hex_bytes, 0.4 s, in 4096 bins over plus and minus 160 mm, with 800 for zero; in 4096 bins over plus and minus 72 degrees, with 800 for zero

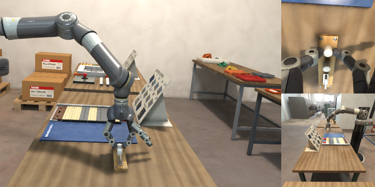R -46 503 1171, 3 100 0, 99 -3 12, 19, tips 0 -22 176, 30 124 157, 0 20 179, -30 124 157. Base. Camera 541, 2 23 97, 100 -9 0

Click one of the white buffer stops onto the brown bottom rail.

80B7FD77A800800800FD480085A7DA8007688768007747C880077F863800800800
